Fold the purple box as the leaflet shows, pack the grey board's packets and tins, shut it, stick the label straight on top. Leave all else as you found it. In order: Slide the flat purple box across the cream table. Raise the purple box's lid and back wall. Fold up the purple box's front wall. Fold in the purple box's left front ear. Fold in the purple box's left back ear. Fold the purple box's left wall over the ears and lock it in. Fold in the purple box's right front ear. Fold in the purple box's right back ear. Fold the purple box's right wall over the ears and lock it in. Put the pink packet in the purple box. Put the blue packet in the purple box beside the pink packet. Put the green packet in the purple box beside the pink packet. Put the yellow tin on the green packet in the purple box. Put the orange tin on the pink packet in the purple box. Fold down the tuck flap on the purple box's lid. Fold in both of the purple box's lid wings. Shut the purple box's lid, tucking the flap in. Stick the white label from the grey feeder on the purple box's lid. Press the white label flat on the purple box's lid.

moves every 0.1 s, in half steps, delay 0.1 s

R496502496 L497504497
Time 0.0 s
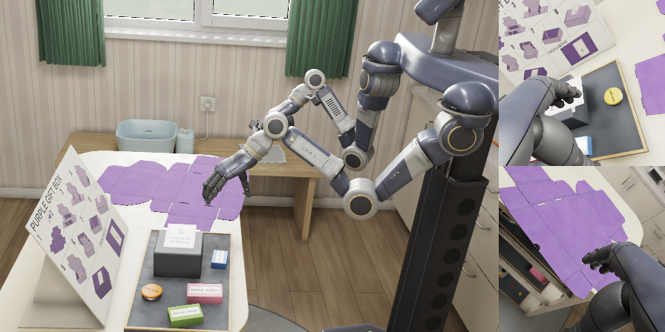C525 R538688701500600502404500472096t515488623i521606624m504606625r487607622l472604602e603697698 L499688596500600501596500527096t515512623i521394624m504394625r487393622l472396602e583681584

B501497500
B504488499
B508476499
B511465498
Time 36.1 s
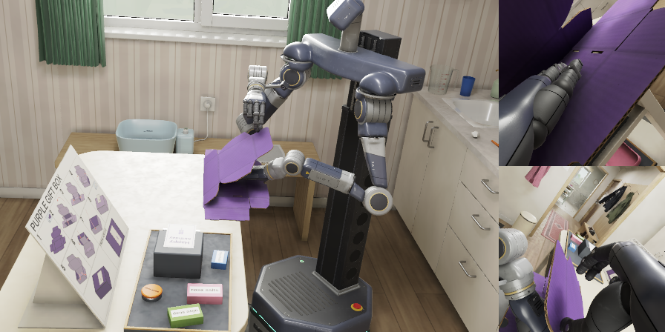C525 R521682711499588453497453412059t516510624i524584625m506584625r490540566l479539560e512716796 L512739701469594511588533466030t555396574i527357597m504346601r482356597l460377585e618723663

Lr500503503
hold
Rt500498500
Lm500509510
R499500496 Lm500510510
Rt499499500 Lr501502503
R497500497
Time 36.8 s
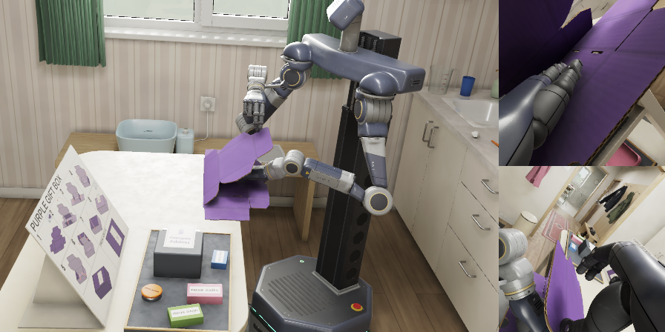C525 R521682711499588453498453412061t516509624i524584625m506584625r490540566l479539560e511716796 L512739701469594511588533466030t555396574i527357597m504346601r482356597l460377585e618723663

Lr501503504
Lr500502503
hold
R477486497497500500500 Lr500501502
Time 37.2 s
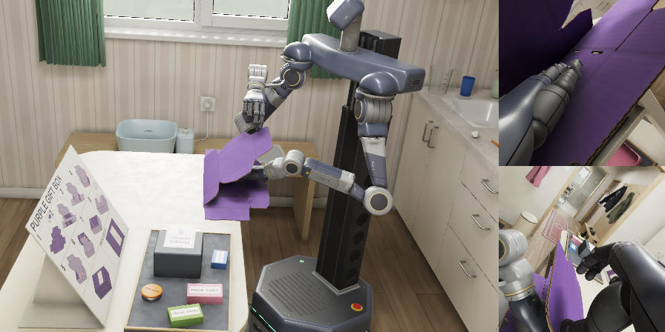C525 R521681711499588453498453412060t515509624i524584625m506584625r490540566l479539560e510716796 L512739701469594511588533466030t555396574i527357597m504346602r482356598l460377585e618723663

R449462497493498499500
R434448496492496500500t501500501 Lr500501501
R428448493490496501500
R424454494489498500500 Li500502503
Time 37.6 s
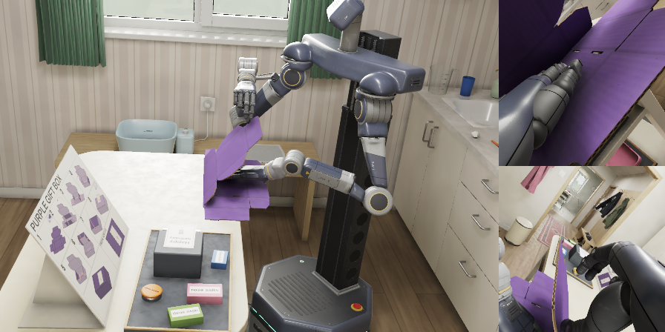C525 R510672711499586449499449414061t515509625i524584625m506584625r490540566l479539560e503710797 L512739701469594511588533466030t555396574i527357597m504347602r482356598l460377585e618723663

R419460496489498500500
R417466496489496500500 Lm499510510
R414472493487496499500t500500499e486480511 Li500502502
R411480493487496499500 Li500501501r500500499
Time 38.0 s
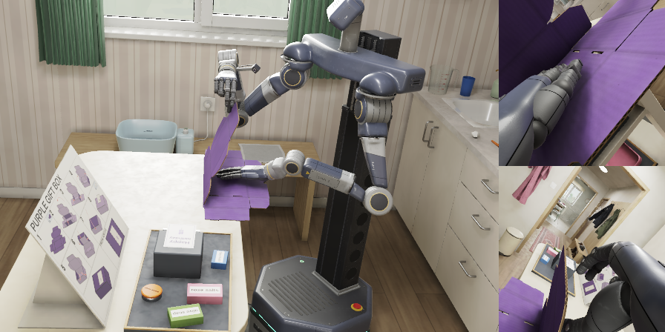C525 R495664710500582443501443418060t515509625i524584625m506584625r490540566l479539560e498705796 L512739701468594511588533466030t555396574i527357597m504347602r482356599l460377585e618723663

R408484496489498500500 Li500502502r500500499
R409492497487500499500 Li500501501r500500499
R409502497483500500500 Lr500500498
R408510496480502500500 Lr500500498
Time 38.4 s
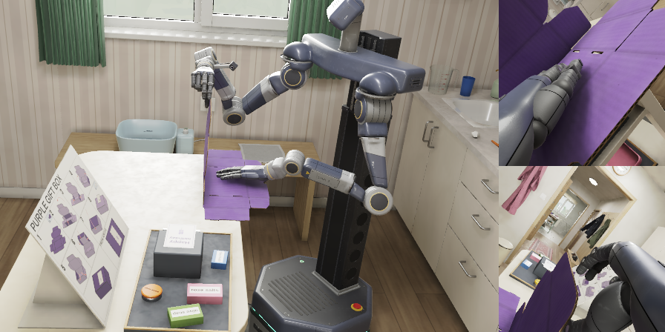C525 R474660709503575434502434425060t515509624i524584625m506584625r490540566l479539560e495702795 L512739701468594511588533466030t555396574i527357597m504347602r482356599l460377585e618723663

R407516497480502500500 Lr500499497
R409522497479502499500 Lr500499496
R411528499479502499500 Lm500510510r500498495
R415536506479504499500 Lr500497494
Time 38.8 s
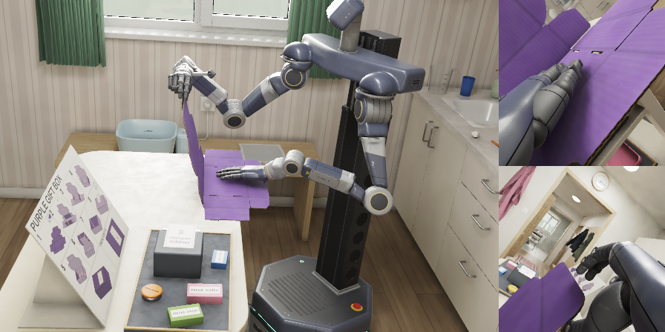C525 R454663709503563423501423437060t515509624i524584625m506584625r490540566l479539560e495704790 L512739701469594511588533466030t555396574i527356597m504346601r482355597l460377585e618723663

R419540516480504500500e514514506 Lr500500499
R434534535484502501500 Lr500500502
R450522558490502501500
R465514572494502500500 Li499502502r500502503
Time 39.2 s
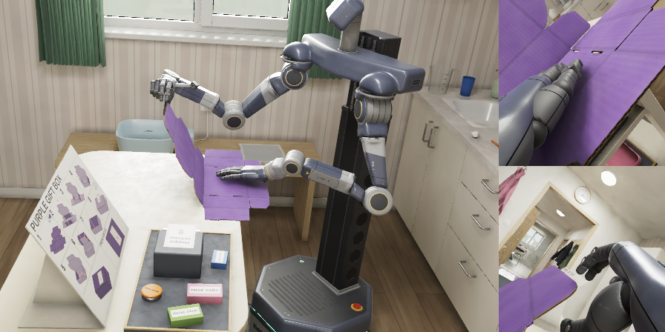C525 R439669715501552415501415448060t515509624i524584625m506584625r490540566l479539560e495704788 L512739701469594511588533466030t555396574i527356597m504346601r482353595l460377585e618723663

R476508578 Lm500511511
R480506579499500499500
R480506579e511500545 Li500502502r500501501
R484504555 Lr500501502
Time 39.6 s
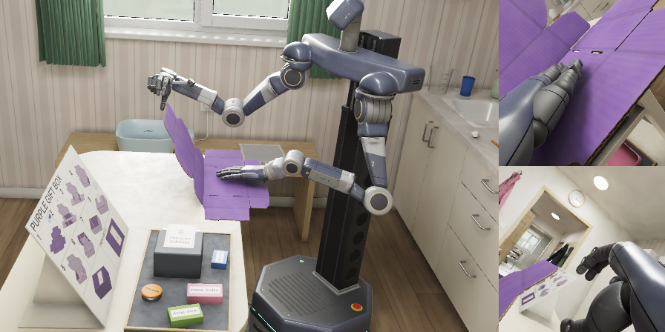C525 R435670733501550413500413450060t515509624i524584625m506584625r490540566l479539560e495703793 L512739701469594511588533466030t555396574i527356597m504346601r482355597l460377585e618723663

Lm500511512
Lr500501501
R494502494500500500500 Lr500501501
R494502497t500502500i500498500m500499500 Lm500510510
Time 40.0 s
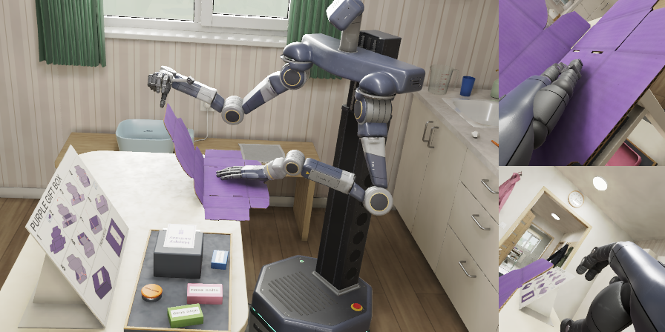C525 R434670738501550413500413450060t515509624i524584625m506584625r490540566l479539560e495702796 L512739701469594511588533466030t555396574i527357597m504346602r482355597l460377585e618723663

R520504508510502499500t500503500 L496500496497500489500m500510511
R557506523525504500500t501515499i500493500m500493499r500500498l500500498 L497476497496500487500
R579506531533506499500t500504500i500496500m500496500r499500500l501500500 L499460496496502487500m499510510
R583504533534506497500t500512499i500493500m500494500r500500499l500500499e549522552 L500452497496502487500i500499499m499507506r500500499e469506511
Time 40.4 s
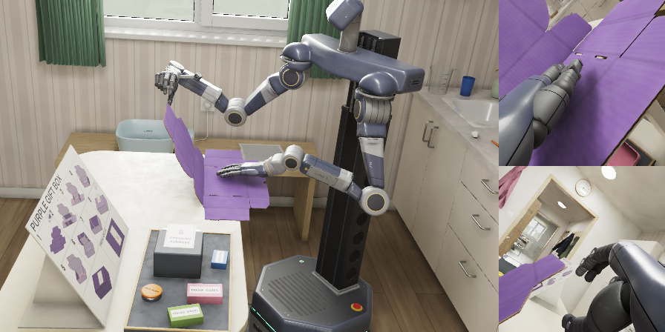C525 R443671741499560420499420440047t516518624i524580625m506580625r490540565l479539559e498704800 L512735701472596510589529466026t555396574i527358598m505353610r483356598l460377585e616724664

R583504530537504497500t499496501i500501500m500500501r500500501l500500501 L500450497497500489500m500498497e466500500
R582506528537504497500i500501500 L500450494497500492500m500493493r500499499e465492482
R581508524535504499500 L500452494499500493500i500499499m500493493
R579510520534504497500t500497500i500501500m500501500 L500450497499500493500m500493493
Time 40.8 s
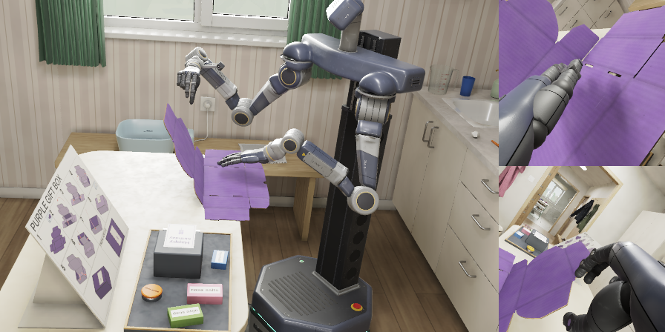C525 R462673750496580440494440421048t515516625i524579625m506579625r490540566l479539560e506707808 L513723700479597508591522465027t555396574i527357597m504352608r482355597l460377585e606723661

R578516510534502497500 L499450499497500494500
R575522496537502497500e521484550 L499452499497500494500
R569528479537502497500e521468566 L499468499
R566534465535500496500e510466555 L499488499m500500499
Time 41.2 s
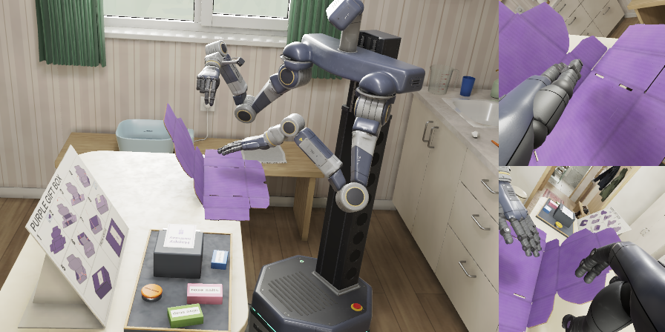C525 R479677752496593464490464407050t515514625i524579625m506579625r490540566l479539560e509706815 L514712700483598506592518465030t555396574i527356597m504346602r482355597l460377585e594716651

R565540455534498494500e493472527
R561542451534498494500e479468516
R541530465523500497500e486470517
R516512484e503484517
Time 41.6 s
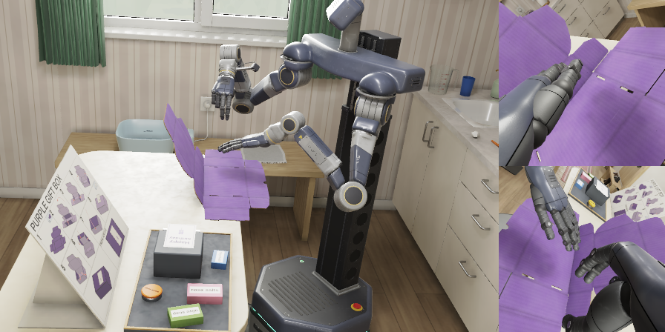C525 R493686744499599490490490401050t515514625i524579625m506579625r490540566l479539560e505698820 L514711700483598506592518465030t555396574i527356597m504347601r482355597l460377585e593715650

hold
hold
hold
hold
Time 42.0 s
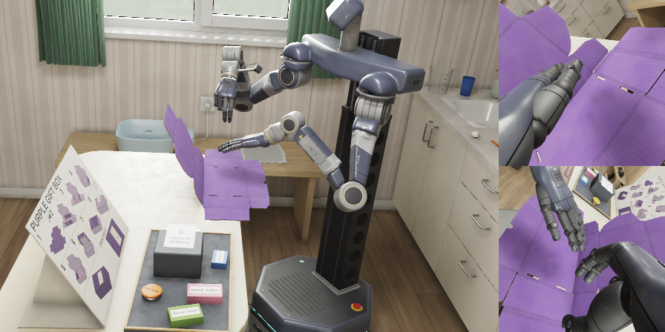C525 R495686743499600491490491401050t515514625i524579625m506579625r490540566l479539560e504696821 L514711700483598506592518465030t555396574i527356597m504347601r482355597l460377585e593715650

hold
R497500494 L497506497
hold
hold
R497500497501500499500
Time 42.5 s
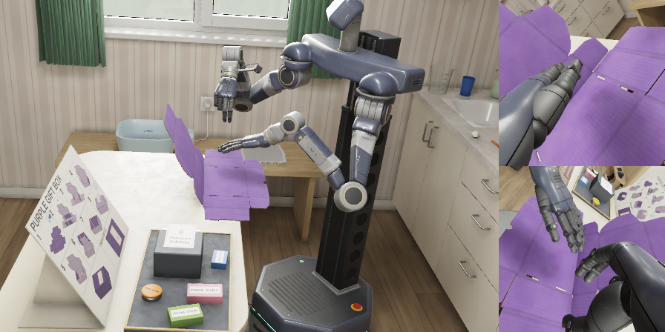C525 R495686743499600490490490401050t515514625i524579625m506579625r490540566l479539560e504696821 L514711700483598506592518465030t555396574i527356597m504347601r482355597l460377585e593716650

Lt506503502i500503503m500501501
Lt521524515i499512513m501509509r500513512l500503503
Lt519553533i498523520m502522517r503558523l503530518
Lt492579544i497532522m502536520r506595497l513569509
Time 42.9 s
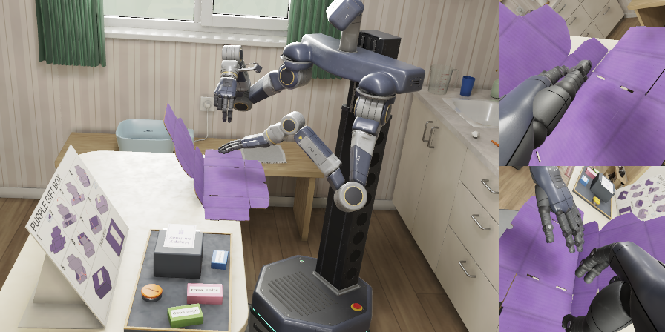C525 R495686743499600491490491401050t515514625i524579625m506579625r490540566l479539560e503695821 L514711700483598506592518465037t570410583i526364605m505352607r483364606l460380588e593716650

Lt447589534i498523514m501535514r507583456l517575477
Lt444564516i499514507m500523506r506541448l511548460
Lt465534501l507514468
Lt489513497l504501487
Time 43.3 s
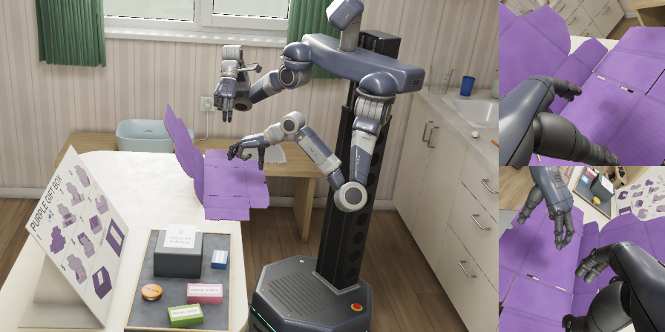C525 R495686743499600491490491401050t515514625i524579625m506579625r490540566l479539560e503695821 L514711700483598506592518465096t525505625i524392624m506392625r490459570l477461568e593716650

Lt493505498r500500498l501499494
B499504496
B498514488
B496526479
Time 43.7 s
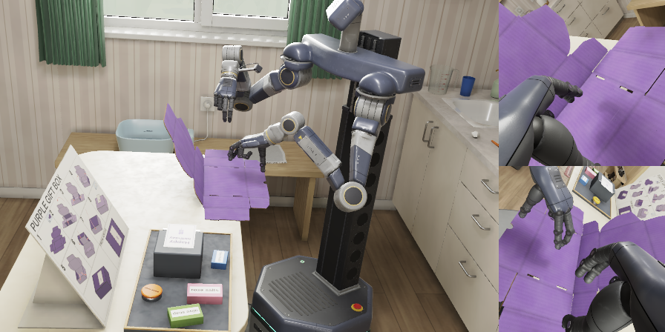C525 R495686743499600491489491401050t515514625i524579625m506579625r490540566l479539560e504695821 L514712700483598506592518464096t516512623i524394624m506393625r490460566l478461560e593716650

B494538469
B492547461
B491555455
B491559451
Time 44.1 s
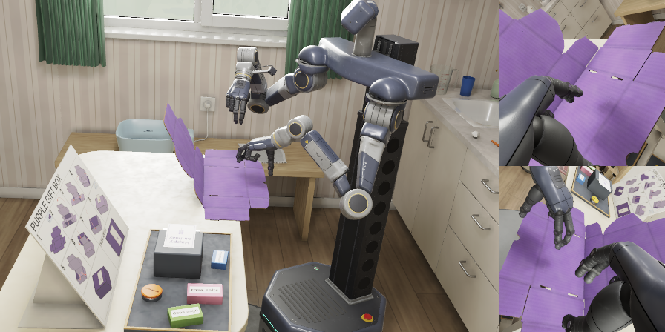C525 R508686740498600491479491403050t515514625i524579625m506579625r490540566l479539560e521695817 L522711695484598508587518455096t515512623i524394624m506393625r490460566l478460559e595716639

R494504497 B491561449
B492561449
B492558451
B492553456
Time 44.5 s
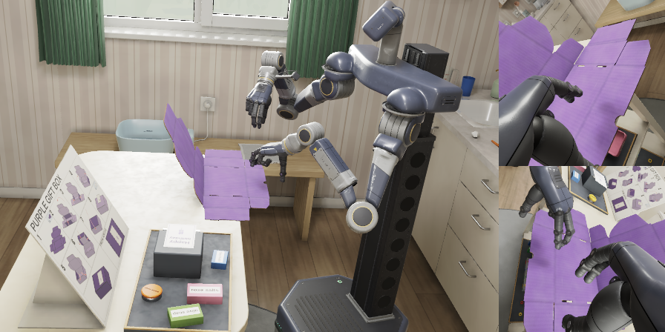C525 R523686734497600492466491406050t515514625i524579625m506579625r490540566l479539560e551696806 L532711687485598510580518443096t515512623i524394624m506393625r490460566l478460559e596716619

B493545463
B495535471
B496523480
L494504506 B498511491
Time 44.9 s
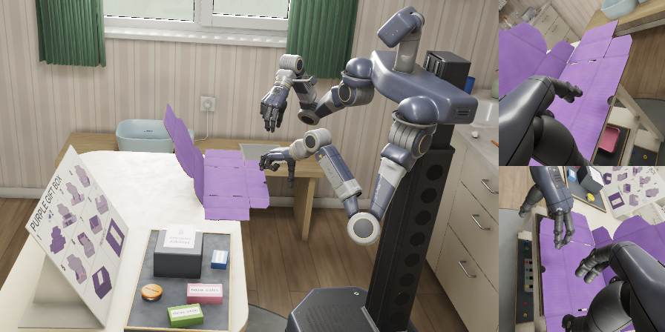C525 R536686726496600492455491411050t515514625i524579625m506579625r490540566l479539560e572696796 L539711679486598512573518434096t515513623i524394624m506393625r490460566l478460559e594715605

hold
hold
hold
hold
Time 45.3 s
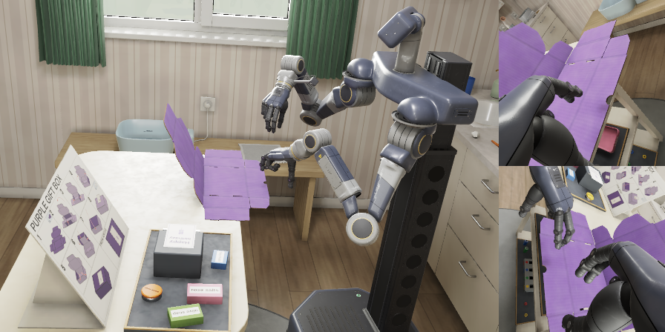C525 R537686726496600492453491412050t515514625i524579625m506579625r490540566l479539560e574696794 L539711679487598512572518433096t515513623i524394624m506393625r490460566l478460559e594715603

hold
hold
hold
R496506499500500500500 L496502499
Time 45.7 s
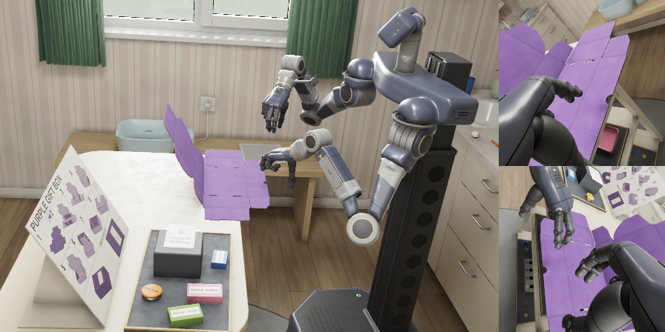C525 R537686725496600492454491412050t515514625i524579625m506579625r490540566l479539560e574696794 L539711679487598512572518433096t515513623i524394624m506393625r490460566l478460559e594715603

R497510497 L497508497
R497522497e517518508 L497522497e507522504
R496536499e516534510 L496538499e506540503
R496548499e518546507 L496552499e510548504
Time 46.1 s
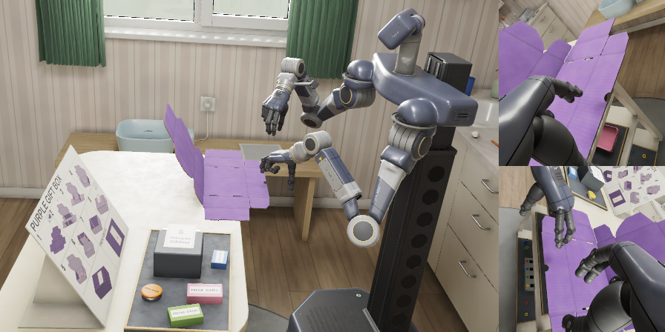C525 R538690725496600493454492412050t515514625i524579625m506579625r490540566l479539560e575698794 L539714678486598512572518433096t515513623i524394624m506393625r490460566l478460559e594717603

R496550499e520546506 L497552500e513548504
R497546497500500500500e517542506 L497546500e507546504
R497540497e514538508 L497542500e503542503
R496538499e514538508 L499542499e503542503
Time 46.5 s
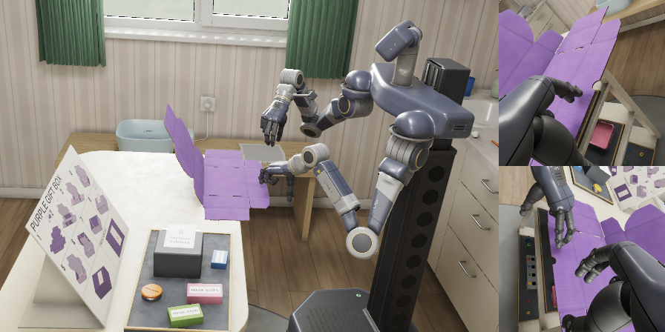C525 R537700725496600493453492412050t515514625i524579625m506579625r490540566l479539560e576708793 L539725678487598512572518433096t515513623i524394624m506393625r490460566l478460559e596727603

R496538499e514538508 L499540499e501542501
R497532497e508530511 L497534500e493536499
R497516497e506514514 Lm501502500e487522499
hold
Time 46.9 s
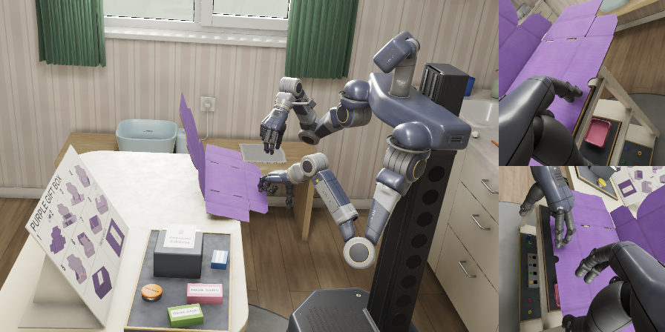C525 R537707725496600493454492412050t515514625i524579625m506579625r490540566l479539560e575716794 L539732679487598512572518433096t515513623i524394624m506393625r490460566l478460559e595736603

L497504497
Lm500501501
hold
hold
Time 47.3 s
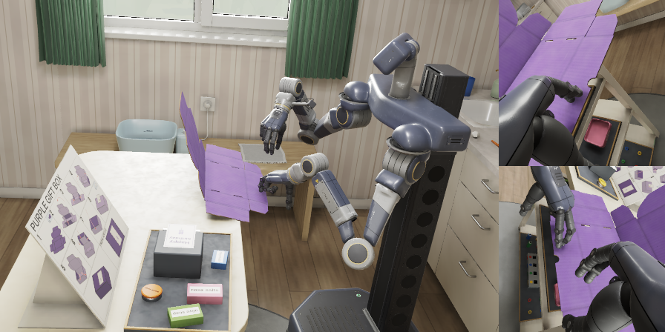C525 R537707725496600493454492412050t515514625i524579625m506579625r490540566l479539560e574716794 L539732678486598512572518433096t515512623i524394624m507393625r490460566l478460559e594736603

R466504486501494499500 L497486503511504508500t500493502i500503501m500503501
R435504475501490499500 L497468508521508518500t500483502i500511501m500511500
R425504467503488497500 L496462510524510521500t500484501i500511501m500511499
R425504467504488499500 L497462511523512523500t500489500i500512500m500510499
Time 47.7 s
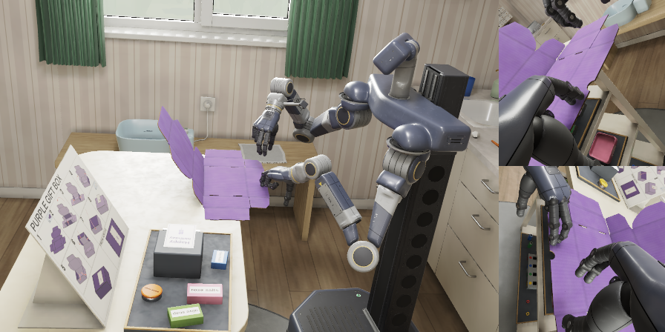C525 R529707722497600494458493410050t515514625i524579625m506579625r490540566l479539560e569714792 L539727680478595523567531433084t515501625i523402626m507401626r490460566l478460559e598738603

R425504470503488500500 L497464511524512524500t500490500i500511500m500512500
R428504470503488500500e463472489 L494476511524510521500t500486500i500511500m500512500
R426504469503488500500e462468487 L486518506518508516500t500488500i500511500m500512500e576532545
R426506469503486500500e462470482 L480554503511504508500t500497500i500511500m500512500
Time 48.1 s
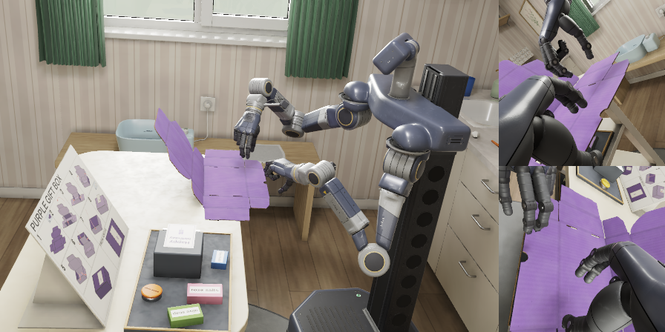C525 R513708716499600497467497406050t515514625i524579625m506579625r490540566l479539560e556708787 L538720683466585541555553435055t515486625i524416626m507416625r490460566l478460559e607743607

R426506469503488500500e465472479 L483542503506502506500t500498500i500505500m500505500
R426506469503488500500e466470477 Lt500498500i500504500m500504500
R432522472503488500500 Lt500491498i500504499m500503499r500500499
R442542476503492500500 Lt500498500i500502500m500502500r500501500
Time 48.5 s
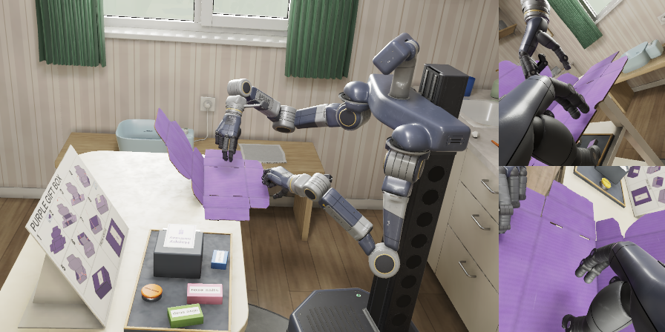C525 R497709709500600499476499403050t515514625i524579625m506579625r490540566l479539560e545701780 L536726684463582544552558437042t515482625i523425626m507424625r490460566l478460559e617747613

R462560484500496500500 Lt501492498i500505499m500505499r500500499
R482566493 Lt500503500i500499500m500500501r500500501
R492552497
R496530499
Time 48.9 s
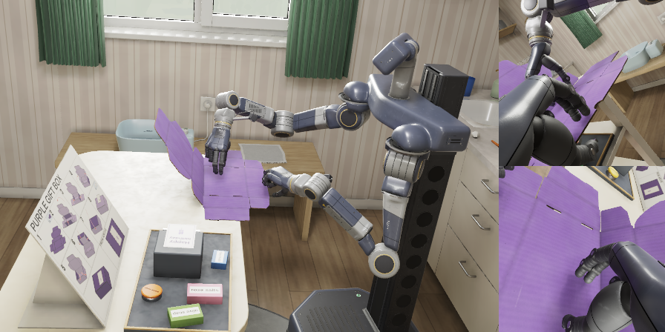C525 R491722707501600499479500402050t515514625i524579625m506579625r490540566l479539560e543704774 L536726684463582544552557437035t515477623i523428625m507427625r490460566l478460559e617747613

R497522497 Lt500502501
R497520497 L492504500r500500499
R496528499 L479504499
R496534499501498499500t501501500 L463504497
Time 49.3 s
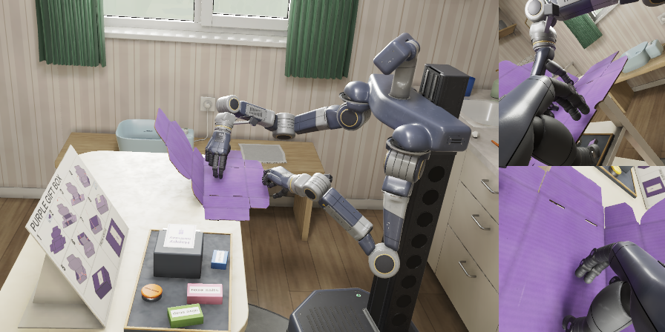C525 R491724706500600500479499402051t514513624i524579625m506579625r490540566l479539560e544707774 L535726684463582544552557437040t515481624i523426625m507426626r490460566l478460559e617747613

R494534500t502502500 L453504496
L455502497
R496534501 L470494499
Rt502504500 L483484497
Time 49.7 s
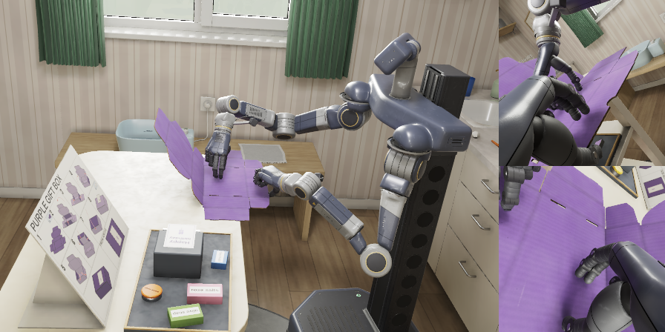C525 R491724706499600500480500402052t514512624i523579625m506579625r490540566l479539560e544706774 L528726683464582544552557436043t518484625i523426625m507426626r490460566l478460559e608743607

L487476499t496495499
Rt502504501m500501501 L486470500t495494499
Rt502505501 L479464499t494492499
Ri501500501m500502501 L470458496t494491499
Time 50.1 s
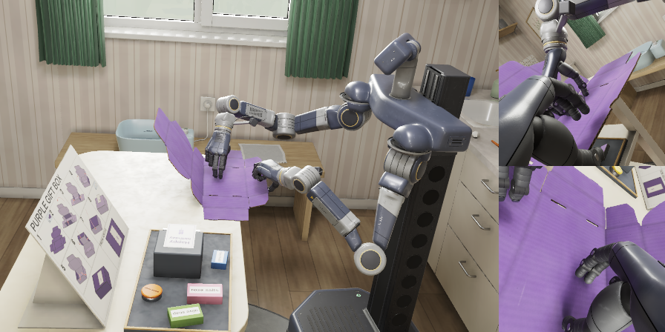C525 R491724706499600500480500402052t514513624i523579625m506579625r490540566l479539560e544707774 L527719683464582544552557437045t518486625i523426625m507426626r490460566l478460559e603740604

L459458496t495490499
L451464496t495491499
Rt502505500 L445476496t496491499
Ri501500500 L441486494t496492499
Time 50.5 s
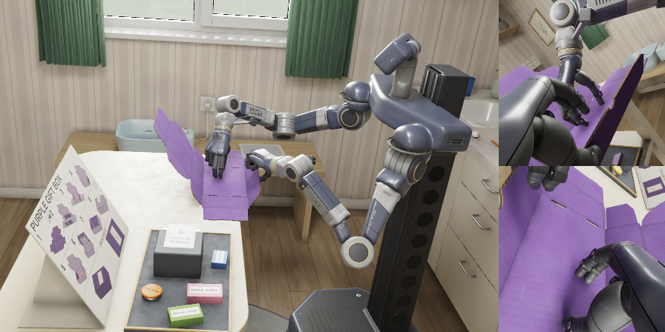C525 R491724706499600500479500402051t515513624i523580626m506579625r490540566l479539560e544706774 L519710682464582544552557437042t515482624i523426625m507426626r490460566l478460559e591733600

Rt503505500m501502500 L439496493t496492499
Rt503506500 L442506496e480482494
L451512496
L462516496
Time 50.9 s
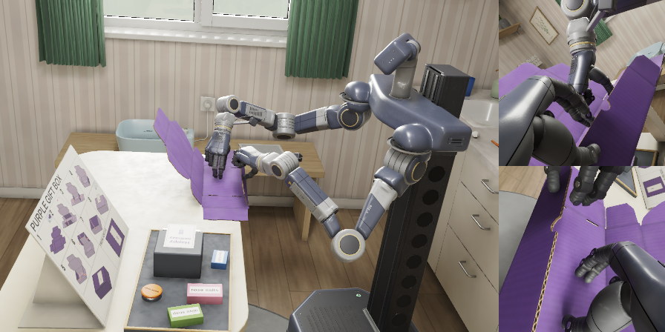C525 R491724706499600500479500402051t515514624i524580625m507580625r490540566l479539560e544706774 L508709682464582544552557437039t515480625i523426625m507426626r490460566l478460559e583728599

L473516496
Ri500499500 L483512497
Rm500500501 L504500499t496498499
L527492501
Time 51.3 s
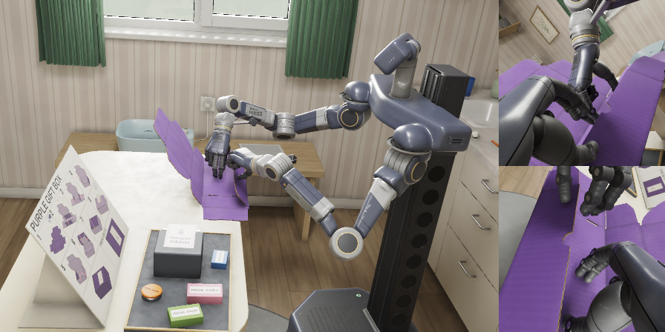C525 R491724706499600500479500402051t515514624i524580625m507580625r490540566l479539560e544706774 L505711682464582544552557437035t514476624i523426625m507426626r490460566l478460559e582727599

Rt502506500i500498500 L542496503t497501500
Rm499500500 L551504503t498502500
Rt502507500 L548514503t499503500
L540520503t500503500
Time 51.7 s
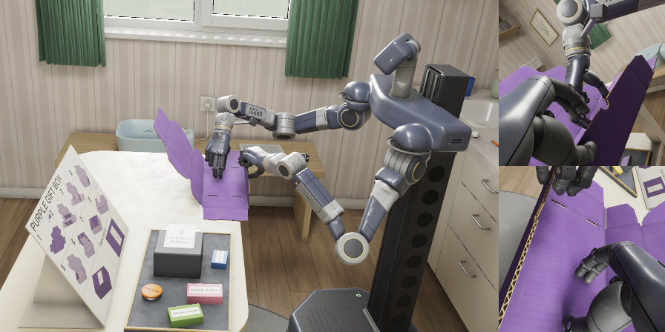C525 R491724706499600500480500402051t515513624i524580625m506580625r490540566l479539560e544706774 L516709682463582544552557437036t512477624i523426625m507426626r490460566l478460559e587730599

Ri501498500m500500501 L521516501t501503501
Lt503503501
hold
Rt503508500 L494506500
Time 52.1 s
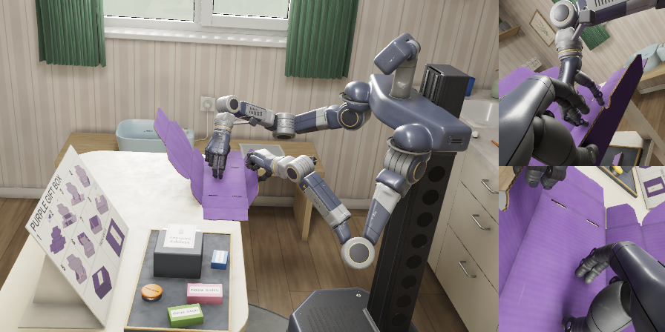C525 R491724706499600500480500402051t515513624i524580625m506580625r490540566l479539560e544706774 L521711682463582544552558437039t513480624i523426625m507426626r490460566l478460559e592734600

hold
L499506496e510502493
L516504473501498499500
L530504448501494499500
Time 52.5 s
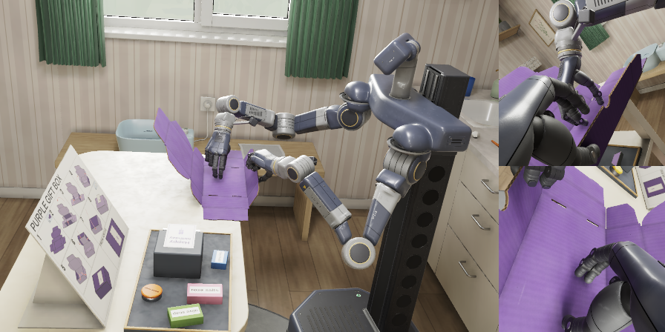C525 R491724706499600500480500402051t515513624i524579625m506580625r490540566l479539560e544706774 L522711681463582544552557437040t515481624i523426625m507426626r490460566l478460559e592734600

Rt503509500i500498500 L517516432500486500500
L493532428499478499500
L480540429499472499500
Ri499498500 L475538435499474499500
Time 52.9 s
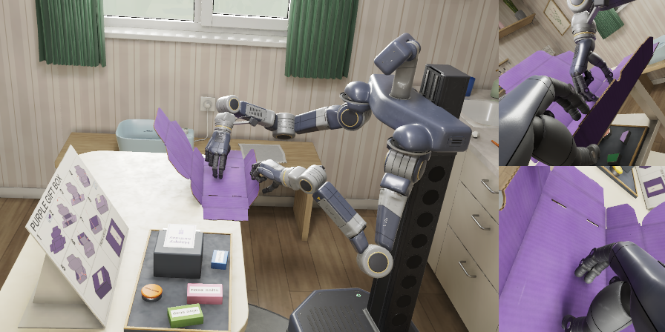C525 R491724706499600500480500402051t515513624i524579625m506580625r490540566l479539560e544706774 L525715666458582539560558445040t515481624i524426625m507426626r490460566l478460559e605740601

L469514458499486499500
Rt503509500 L460492483
L448482496499506499500
Rt503510500 L442482501500512500500e452462458
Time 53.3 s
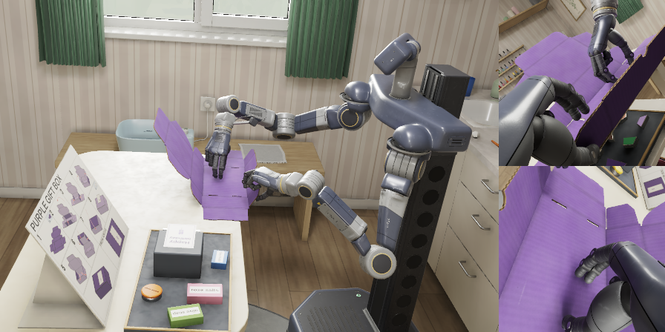C525 R491724706499600500480500402051t515513624i524579625m506580625r490540566l479539560e544706774 L518716659455582535565557450040t515481624i524426625m507426626r490460566l478460559e608741601

L448484510500516500500
L460484520500518500500
L470484533501518499500t499498499
L479484544503518500500t500497499
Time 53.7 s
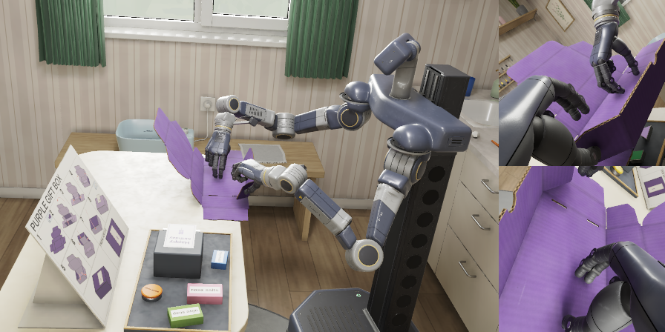C525 R491724706499600501480500402051t515513625i524579625m506579625r490540566l479539560e544706774 L509711662460582540559557442043t515483625i524426625m507426626r490460566l478460559e595731594

Rm501500501 L490490552501520501500t500496499
Rt504511499 L499496552500518500500t501496500
L504502544500516500500t501496500
L507508535500514500500t502496500
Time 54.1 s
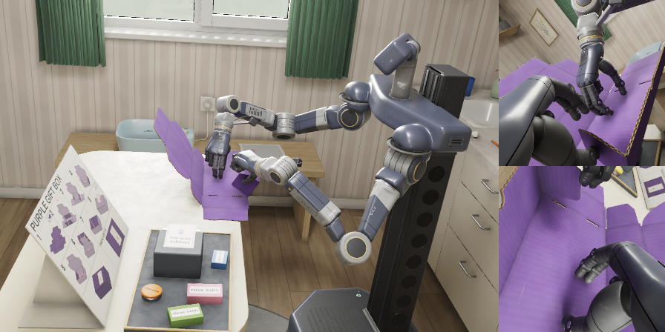C525 R491724706499600501480500402051t515514625i524579625m506580625r490540566l479539560e544706774 L509708673465582545550557435041t514482624i524426625m507426626r490460566l478460559e586727595

L507512527500510500500
L504512516
L490504490501496499500
Rt503511499 L477498460501488499500
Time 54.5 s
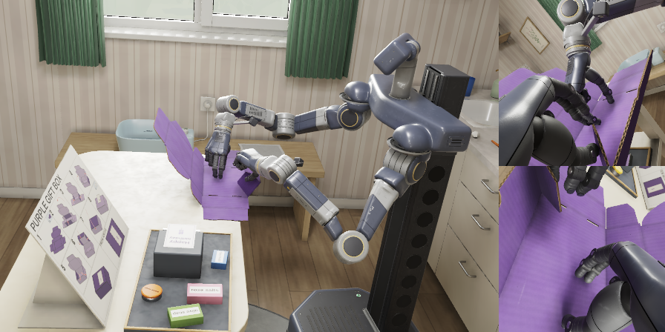C525 R491724706499600500480500402051t515514624i524579625m506580625r490540566l479539560e544706774 L511709678468582547546557432039t514479624i524426625m507426626r490460566l478460559e585727597

L479504431500480500500e538508476
L487514419499476499500t501501501e554516477
Rm500499500 L493514445t500502500
Ri500499500 L493508482500496500500
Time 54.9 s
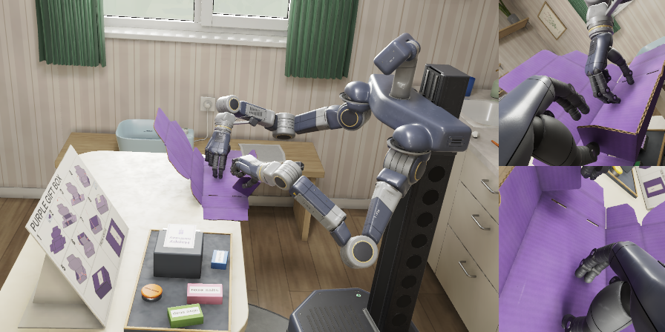C525 R491724706499600500480500402050t515514624i523579625m507580625r490540566l479539560e544707774 L509710664461582542556557440038t516479624i524426625m507426626r490460566l478460559e591729593

hold
Ri500500501m500498501
hold
hold
